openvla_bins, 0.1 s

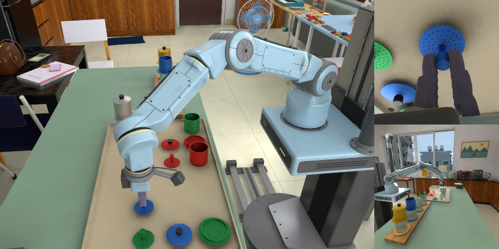R -111 190 744, 0 84 54, -9 -54 84, 12. Base. Camera 1428, 0 -84 -54

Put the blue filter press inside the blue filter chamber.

129 115 136 128 128 128 1 128 128 128
